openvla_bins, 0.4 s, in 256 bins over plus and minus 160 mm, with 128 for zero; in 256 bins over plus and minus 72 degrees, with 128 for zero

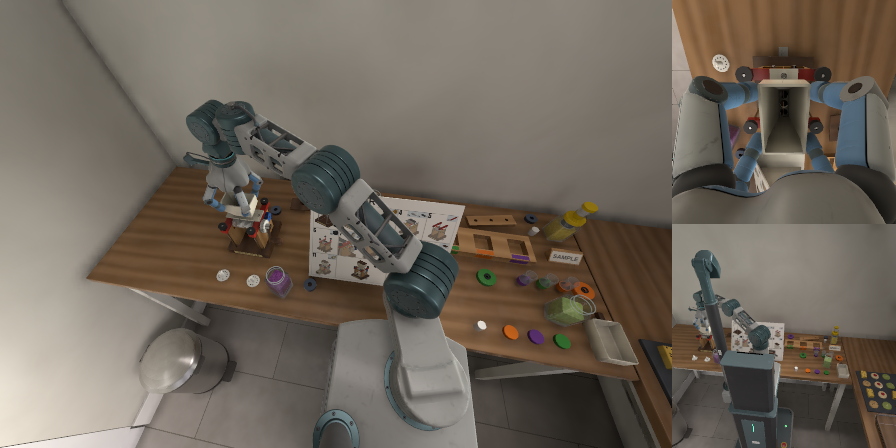R -294 -71 723, -13 54 83, 81 -43 40, 79, tips 0 -49 157, 49 0 157, 0 49 157, -49 0 157. Base. Head 10 55. Camera 767, 0 -57 -82

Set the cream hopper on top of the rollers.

128 131 131 127 129 128 102 128 128 128 128 128 128 128 128 128 128 128 129 128 128 128 128 128
